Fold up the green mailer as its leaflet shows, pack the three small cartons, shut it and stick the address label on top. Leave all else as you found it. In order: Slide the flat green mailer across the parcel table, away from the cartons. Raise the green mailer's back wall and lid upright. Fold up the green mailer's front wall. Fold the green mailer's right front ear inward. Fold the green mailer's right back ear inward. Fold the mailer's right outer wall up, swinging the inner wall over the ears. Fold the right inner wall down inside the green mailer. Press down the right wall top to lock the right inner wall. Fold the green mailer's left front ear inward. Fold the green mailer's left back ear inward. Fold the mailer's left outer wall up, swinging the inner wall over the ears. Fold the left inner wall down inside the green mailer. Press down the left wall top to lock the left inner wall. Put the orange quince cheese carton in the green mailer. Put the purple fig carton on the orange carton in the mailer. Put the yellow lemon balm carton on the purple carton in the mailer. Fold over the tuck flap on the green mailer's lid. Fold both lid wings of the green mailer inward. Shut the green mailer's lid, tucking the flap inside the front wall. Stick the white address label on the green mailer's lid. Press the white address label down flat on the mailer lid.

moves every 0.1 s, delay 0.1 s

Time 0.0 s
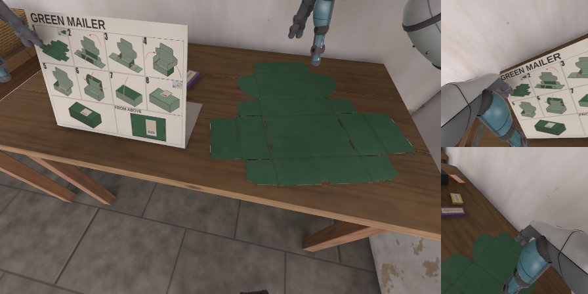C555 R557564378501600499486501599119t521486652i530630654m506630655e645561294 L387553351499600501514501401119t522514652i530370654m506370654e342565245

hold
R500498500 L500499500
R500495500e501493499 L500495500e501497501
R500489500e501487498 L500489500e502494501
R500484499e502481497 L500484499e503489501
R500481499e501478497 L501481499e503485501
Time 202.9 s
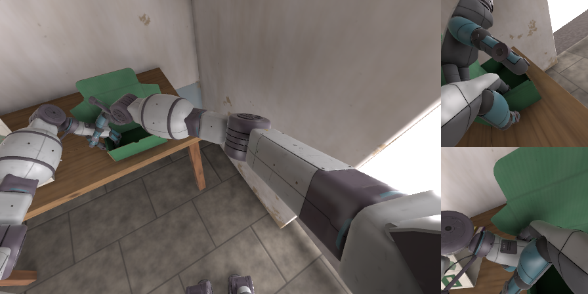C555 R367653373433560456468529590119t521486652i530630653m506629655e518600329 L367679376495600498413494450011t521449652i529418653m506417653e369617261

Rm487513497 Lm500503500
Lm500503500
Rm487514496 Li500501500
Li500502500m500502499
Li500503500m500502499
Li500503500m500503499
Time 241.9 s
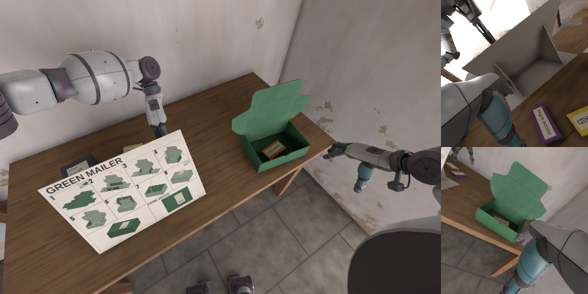C555 R608647326500600500461500592119t521486652i530630653m506630654e646604193 L433654375501600500468500595119t522519649i530370653m506365651e380560313

hold
hold
hold
L495517500t500497501i500503501m500501501
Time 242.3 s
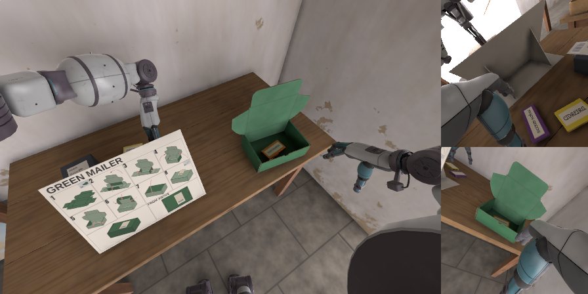C555 R608647326500600500461500592119t521486652i530630653m506630654e646604194 L430656375500600500471500596119t522519649i530370653m506365651e380560313

L489533499500499500500t500494503m500504503
L488543497m500505503e505522499
L491537499t500495502m500505502e506517500
L496533500t500499500m500501500e508515501
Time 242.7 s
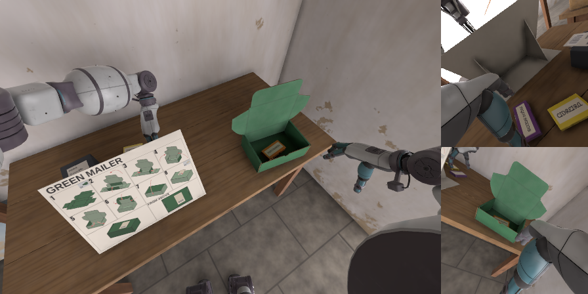C555 R608647326500600500461500592119t521486652i530630653m506630654e647604193 L426670375500600499470500595119t522514652i530376655m506369654e383567312

L499530499t500496501i500501500m500501500e509516501
L500523500t500501500i500498499m500501500e508513501
L500516500t500498501i500496499m499500500e506509500
L500509500m500503500e503504500
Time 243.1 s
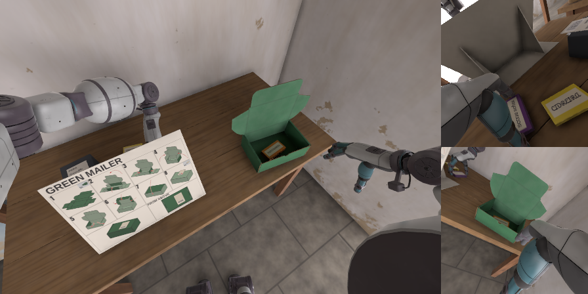C555 R608647326500600500461500592119t521486652i530630653m506630654e646604193 L426680375500600500470500595118t522512652i529377656m506370654e386573313

Le501502499
hold
Lm500503501
Lt499498501i500501500m500504501
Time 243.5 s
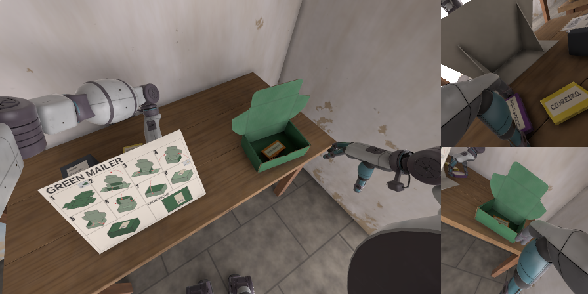C555 R608647326500600500461500592119t521486652i530630653m506630654e646604194 L426680375500600499470500595118t522511653i530373654m506371654e387574313

Lt499494500i500504500m500506500
Li500503500m500506500
hold
Lt500499501i500492498m500507501
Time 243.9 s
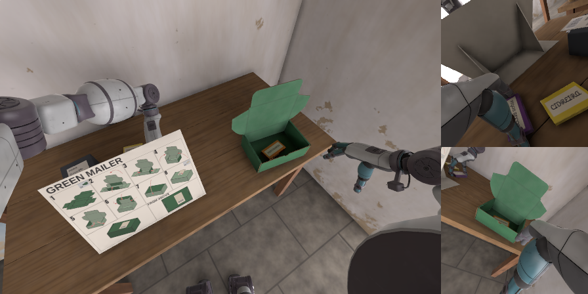C555 R608647326500600500461500592119t521486652i530630653m506630654e646604194 L426680374500600499470501595109t521507652i529380656m506375654e387574313

Lt500503501
Lm500506501
Lm500506501
hold
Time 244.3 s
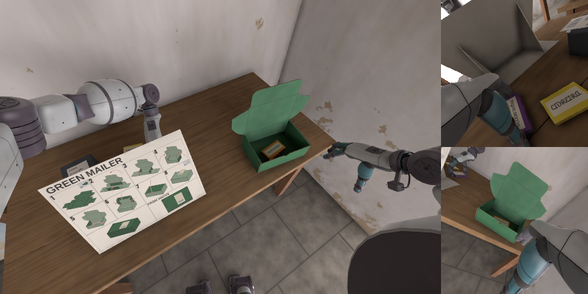C555 R608647326500600500461500592119t521486652i530630653m506630654e646604194 L426680374500600499470501595113t521509653i529373655m506378654e387574313

hold
Lm500505500
hold
Lm500505500
Lm500506500
hold
Lm500506501
L499501501m500506501
hold
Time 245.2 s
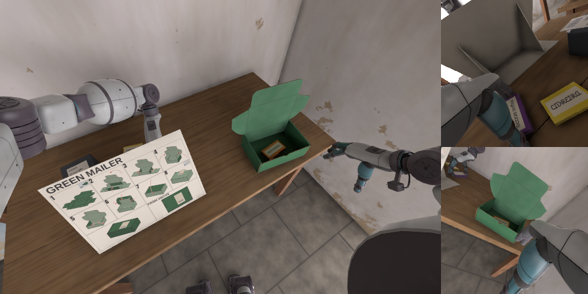C555 R608647326500600500461500592119t521486652i530630653m506630654e646604194 L426680374500600499470501595111t521510653i529373655m506383654e387574313

hold
Lm500505500
hold
Lm500505500
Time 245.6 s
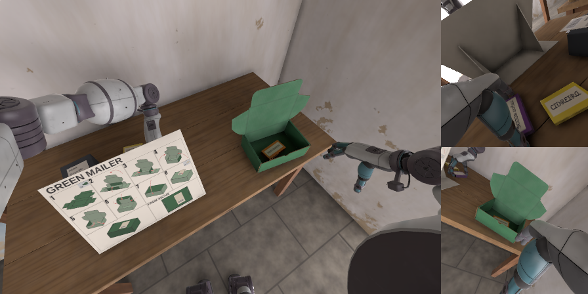C555 R608647326500600500461500592119t521486652i530630653m506630654e646604194 L425680375500600499470501595110t521510653i529373655m506385654e387574313

Lm500505500
Lm500505500
Lm500505500
Lm500505501
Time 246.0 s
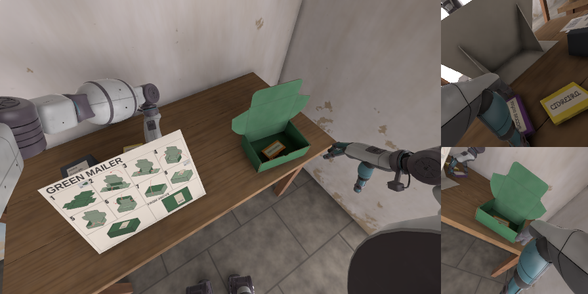C555 R608647326500600500461500592119t521486652i530630653m506630654e646604194 L425680375500600499470501595109t521510653i529373655m506388654e387574313

Lm500505501
hold
Lm500505500
Lm500505500
Lm500501500
Lt500495501i500501500
Lt500491502i500503501m500502500
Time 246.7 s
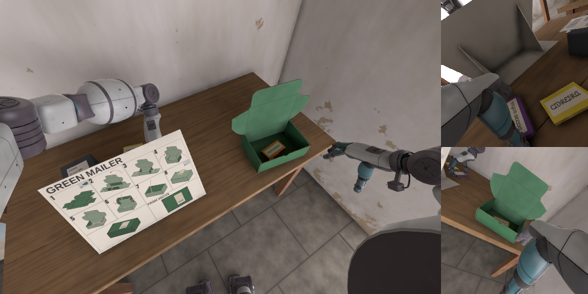C555 R608647326500600500461500592119t521486652i530630653m506630654e646604194 L425680375500600499470501595108t521510653i529373655m506389654e387574313

Lt500489502i500505501m500504500
Lt500492502
Lm500505500
Li500501500
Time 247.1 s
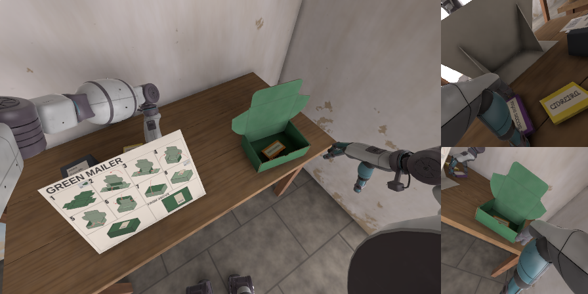C555 R608647326500600500461500592119t521486652i530630653m506630654e646604194 L425680375500600499470501595101t521505654i529379656m506389654e387573313

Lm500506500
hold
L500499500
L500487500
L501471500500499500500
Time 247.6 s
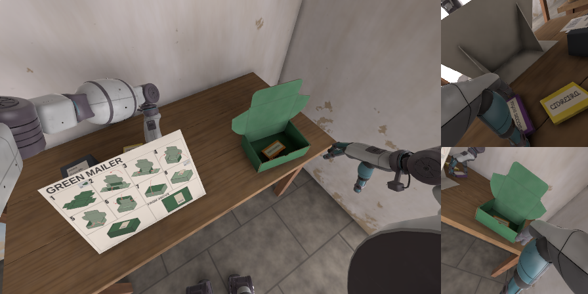C555 R608647326500600500461500592119t521486652i530630653m506630654e646604193 L425680374500600500470500595101t521505654i529380656m505388654e386573313

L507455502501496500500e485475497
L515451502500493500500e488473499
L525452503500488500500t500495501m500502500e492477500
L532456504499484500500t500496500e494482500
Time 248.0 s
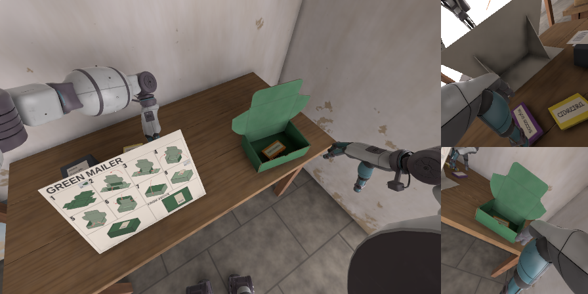C555 R608647326500600500461500592119t521486652i530630653m506630654e646604194 L431660376499600501461499592092t521500655i529380656m506394654e380563312

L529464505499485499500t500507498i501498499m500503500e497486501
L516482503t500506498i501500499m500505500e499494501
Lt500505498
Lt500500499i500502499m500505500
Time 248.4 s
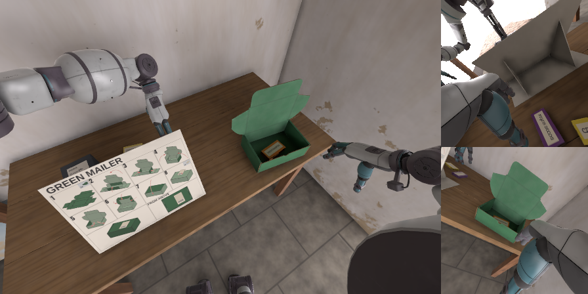C555 R608647326500600500461500592119t521486652i530630653m506630654e646604194 L439650377499600500449500586094t521503654i530380655m506397654e379559313

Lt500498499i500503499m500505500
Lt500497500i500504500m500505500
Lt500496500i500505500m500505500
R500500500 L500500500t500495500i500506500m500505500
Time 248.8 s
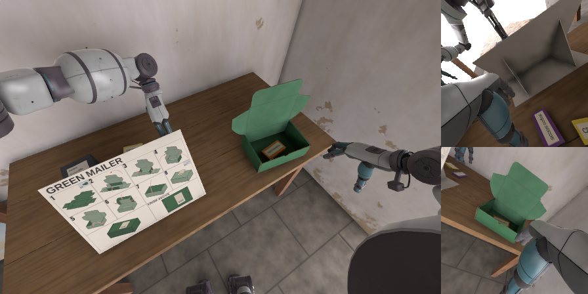C555 R608647326500600500461500592119t521486652i530630653m506630654e646604194 L439651377500600500449500586087t521501653i530384654m506403654e380559312

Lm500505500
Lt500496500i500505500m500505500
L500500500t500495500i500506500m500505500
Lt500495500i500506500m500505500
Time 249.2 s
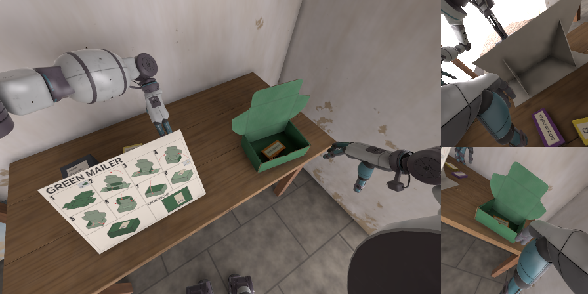C555 R608647326500600500461500592119t521486652i530630653m506630654e646604194 L439651377500600500449500586076t522496653i530390654m506409654e380559312

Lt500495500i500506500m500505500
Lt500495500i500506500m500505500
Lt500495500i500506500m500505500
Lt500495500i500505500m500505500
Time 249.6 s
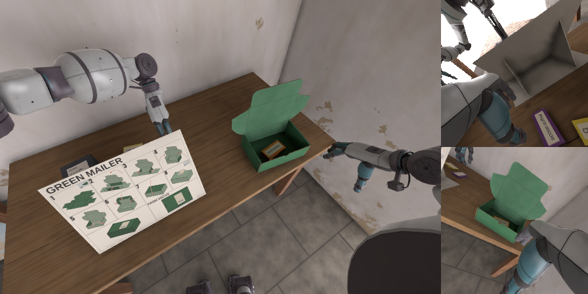C555 R608647326500600500461500592119t521486652i530630653m506630654e646604194 L439650377500600500449500586063t522490653i530398654m506415654e379559312

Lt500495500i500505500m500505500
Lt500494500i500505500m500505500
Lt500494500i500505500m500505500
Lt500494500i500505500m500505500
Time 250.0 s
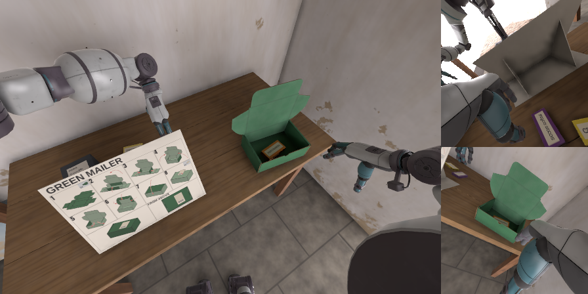C555 R608647326500600500461500592119t521486652i530630653m506630654e646604194 L439650377500600500449500586051t522484653i530404654m506421654e379559312

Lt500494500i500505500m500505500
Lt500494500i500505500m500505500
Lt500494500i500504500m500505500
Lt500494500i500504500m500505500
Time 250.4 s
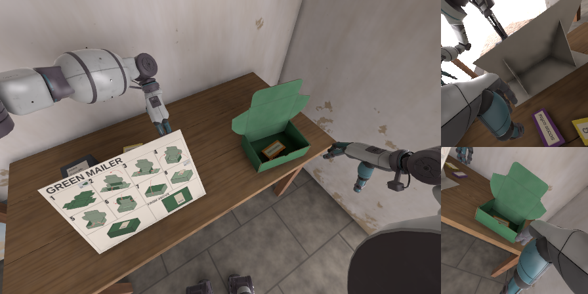C555 R608647326500600500461500592119t521486652i530630653m506630654e646604194 L439650377500600500449500586038t522477653i530410654m506427655e379559312

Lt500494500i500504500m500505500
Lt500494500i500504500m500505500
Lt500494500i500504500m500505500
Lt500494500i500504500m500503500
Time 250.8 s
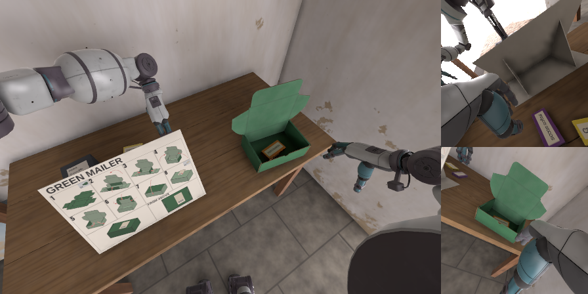C555 R608647326500600500461500592119t521486652i530630653m506630654e646604194 L439650377500600500449500586025t522470653i530415654m506433655e379559312

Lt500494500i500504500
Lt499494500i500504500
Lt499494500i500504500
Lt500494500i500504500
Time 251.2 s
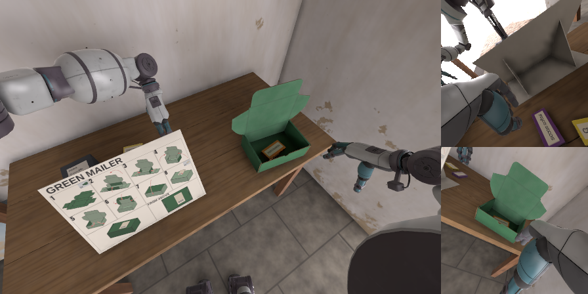C555 R608647326500600500461500592119t521486652i530630653m506630654e646604194 L439650377500600500449500586015t522463653i530419654m506436655e379559312

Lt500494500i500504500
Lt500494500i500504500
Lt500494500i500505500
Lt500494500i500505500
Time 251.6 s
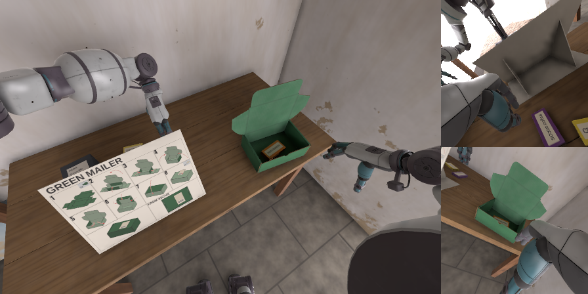C555 R608647326500600500461500592119t521486652i530630653m506630654e646604194 L439650377500600500449500586005t521456654i530424655m506436655e379559312

L499502500t500503500i500501500m500490500
L496506500t500508500i500496500m500487500
L493510500t500513500i500491500m500485500
L492511500t500513500i500489500m500487500
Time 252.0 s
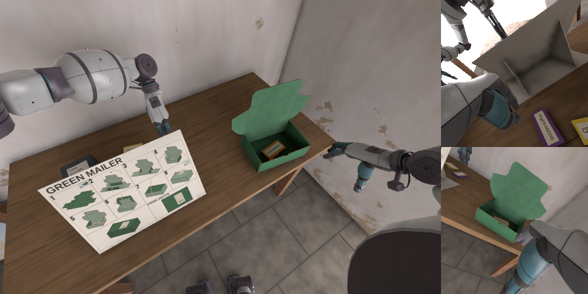C555 R608647326500600500461500592119t521486652i530630653m506630654e646604194 L438652377500600500449500586012t521458654i530425654m506426654e379560312

L492511501500501500500t500512500i500489500m500488500
L492511501t500512500i500489500m500488500
L493511500t500512500i500489500m500489500
L493511500t500512500i500488500m500489500
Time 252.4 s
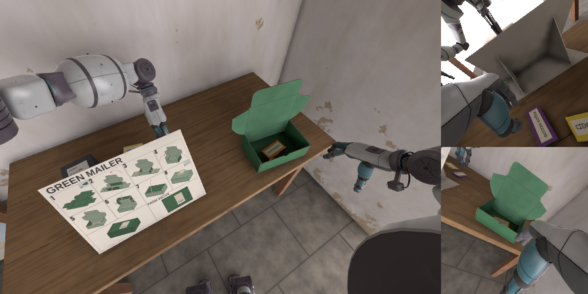C555 R608647326500600500461500592119t521486652i530630653m506630654e646604194 L434657377500600500450500587045t521474654i530410655m506409655e380563312

L493511500t500512500i500488500m500489500
L492511500t500512500i500489500m500489500
L492511500t500512500i500489500m500489500e501501500
L492511500500501500500t500512500i500489500m500488500e501501501
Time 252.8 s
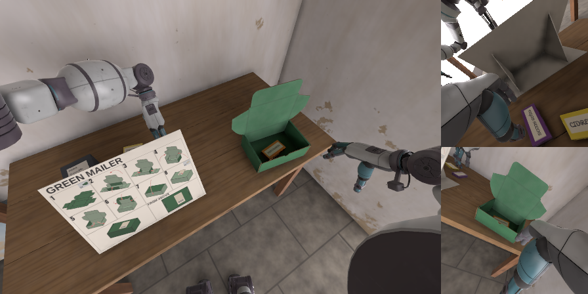C555 R608647326500600500461500592119t521486652i530630653m506630654e646604194 L431661377500600500450500587069t521487654i530397655m506397655e380565311

L493510501t500511500i500489500m500488500e502503500
L494511500t500511500i500489500m500488500
L494510501t500511500i500489500m500489500
L495511500t500511499i500493501m500489500
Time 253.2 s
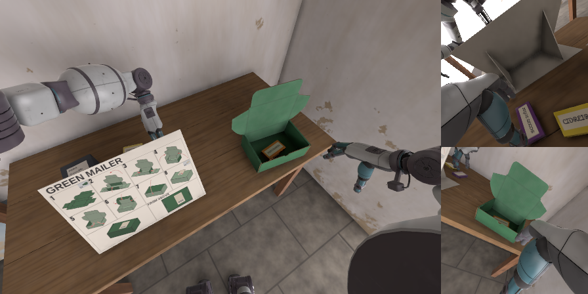C555 R608647326500600500461500592119t521486652i530630653m506630654e646604194 L428665377500600500451501587098t521501654i530383655m506382655e381567311

L496511500t500508499i500492500
L497509500
L498510500
L498511500
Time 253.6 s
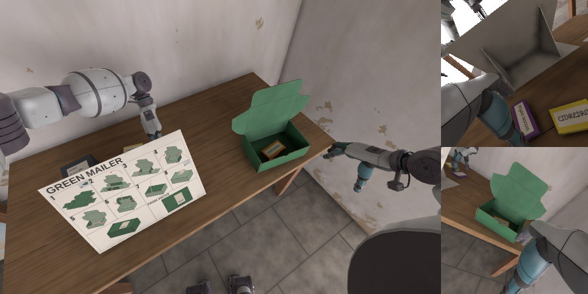C555 R608647326500600500461500592119t521486652i530630653m506630654e646604194 L427670377500600500451501587117t521511653i530373655m506374655e382569311

L499510500
L500509500
L500509500
L500509500
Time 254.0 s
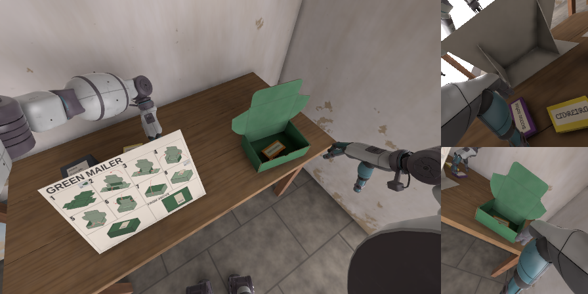C555 R608647326500600500461500592119t521486652i530630653m506630654e646604194 L426674377500600500451501587117t521511653i530373654m506373655e383572311

L500509500e503501502
L500507500501501500500e503500502
L500506500e502501501
L500504500
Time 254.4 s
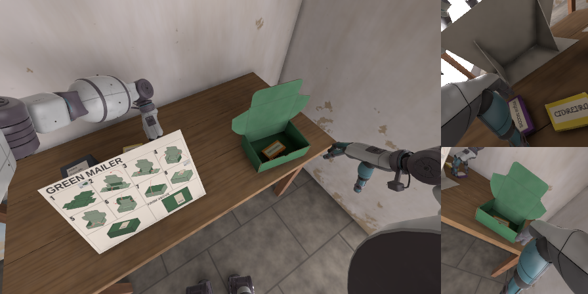C555 R608647326500600500461500592119t521486652i530630653m506630654e646604194 L426677377500600500452500587117t521511653i530373654m506373655e384572312

L500506499
L500504500
L500504500
L500504500
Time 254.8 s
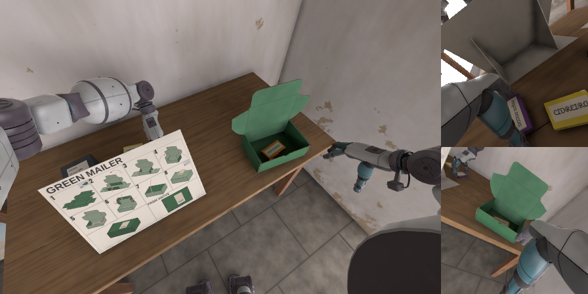C555 R608647326500600500461500592119t521486652i530630653m506630654e646604194 L426679377500600500452500587117t521511653i530373654m506373655e385574312

L500504500
hold
hold
L500500500
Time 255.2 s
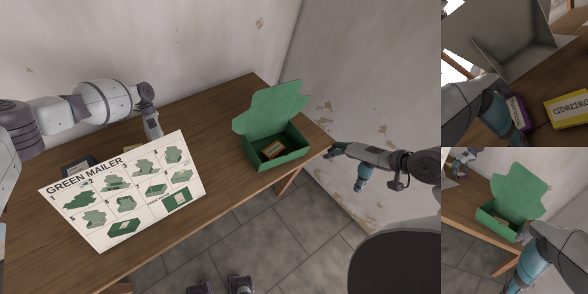C555 R608647326500600500461500592119t521486652i530630653m506630654e646604194 L426680377500600500452500587117t521511653i530373654m506373655e385574312

Lm500499500
Lt500496501i500503500m500503500
Lt500494501i500505500m500504500
Li500505500
Lt500496500i500504500m500505500
Lt500497500i500505500m500505500
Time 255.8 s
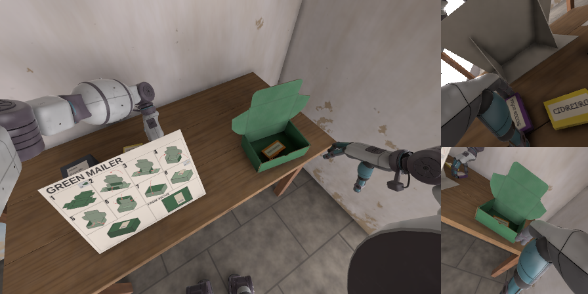C555 R608647326500600500461500592119t521486652i530630653m506630654e646604194 L426680377500600500452500587106t521505654i530379655m506377655e385574312

Lt500497500i500505500m500505500
Lt500497500i500504500m500505500
Li500505500m500505500
Lt500502500i500499500m500505500
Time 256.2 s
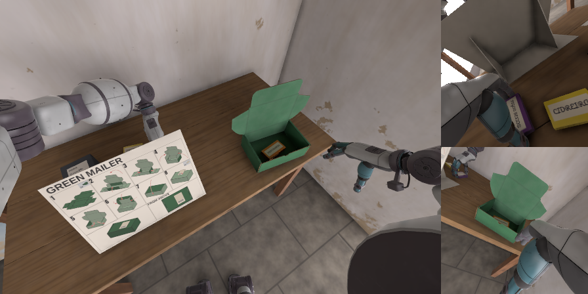C555 R608647326500600500461500592119t521486652i530630653m506630654e646604194 L426680377500600500452500587098t521502654i530384655m506383654e385574312

Li500499500m500505500
Lm500501500
Lt500495500i500504500
Lt500491501i500506500
Lt500489501i500508501m500502500
Li500506501m500503500
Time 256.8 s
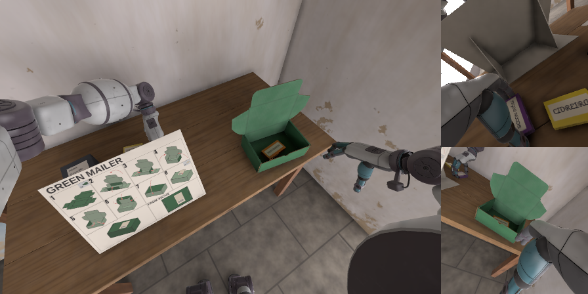C555 R608647326500600500461500592119t521486652i530630653m506630654e646604194 L426680377500600500452500587096t521501654i530386655m506385654e385574312

Li500506501m500504500
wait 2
L500477500t501491501
L500455500e482474497
L499439502e479465496
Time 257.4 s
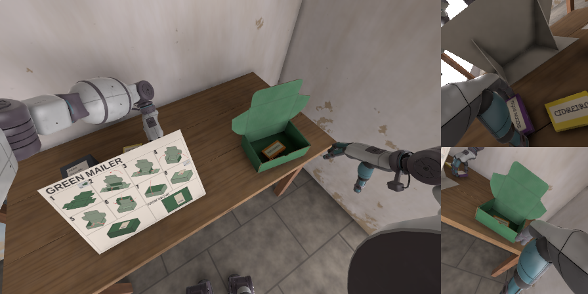C555 R608647326500600500461500592119t521486652i530630653m506630654e646604193 L426671377500600501452499588095t521501654i530386655m506385654e382569311

L500441499e483469496
L500442500499500500500e485471496
L500441501e487471496
L500443500e488472497
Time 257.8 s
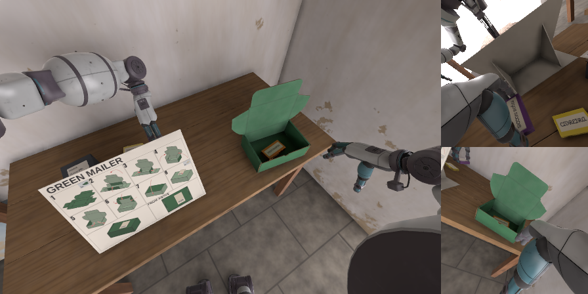C555 R608647326500600500461500592119t521486652i530630653m506630654e646604194 L426645377500600501452499587095t522501654i530386655m506385654e375557309

L500443500e490472496
L503443500499499500500e492473497
L508443500499497500500e494474497
L520450498499493500500e496479499
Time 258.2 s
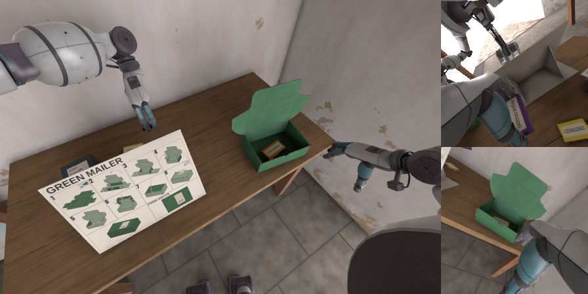C555 R608647326500600500461500592119t521486652i530630653m506630654e646604194 L428624377500600500450500587095t522501654i530386655m506385654e371546308

L531457496500489500500e498482499
L544469495500485500500e501488501
L551480494500483500500e503493503
L556491492499481499500e505498505
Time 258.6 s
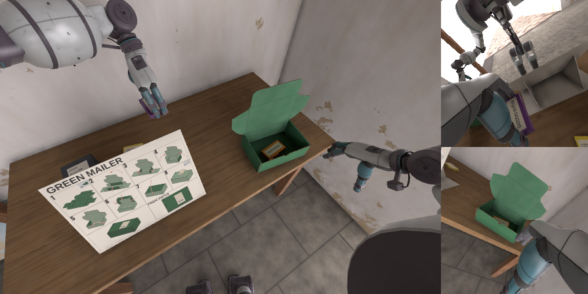C555 R608647326500600500461500592119t521486652i530630653m506630654e646604194 L444611375499600500434499576095t522501654i530386655m506385654e371540308

L557493493500481499500e505498504
L558492493500480499500e506496505
L558495491500480499500e507497506
L557496491500481499500e508497507
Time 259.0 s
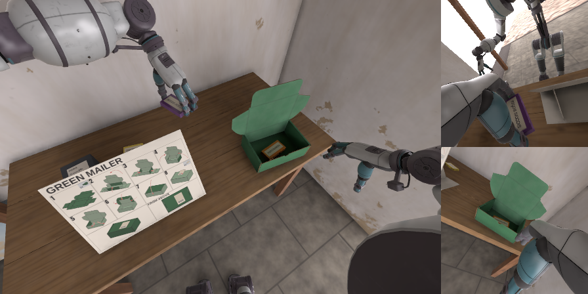C555 R608647326500600500461500592119t521486652i530630653m506630654e646604193 L467608372498600500416499555095t522501654i530386655m506385654e374538310

L557495491501481499500e510495507
L558497490501481498500e512493509
L558498490501481498500e514491510
L557500489500482499500e518490512
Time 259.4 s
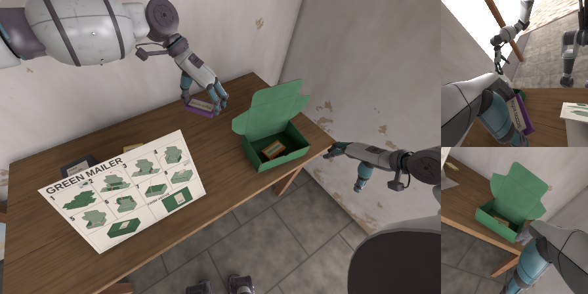C555 R608647326500600500461500592119t521486652i530630653m506630654e646604194 L490606368499600500405499531095t522501654i530386655m506385654e379534314

L557500489500482499500e521487513
L558501490501481499500e525482514
L558503491501481499500t499492501e530478516
L557502494501481499500e536473517
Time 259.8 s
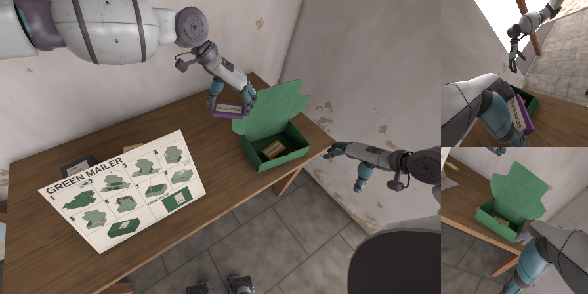C555 R608647326500600500461500592119t521486652i530630653m506630654e646604194 L513606364499600499400499505095t522501654i530386655m506385654e390527321

L555503497501480499500e541469516
L553503502501480499500e547465515
L552503505501480499500e553461513
L549505508501480499500e557464511
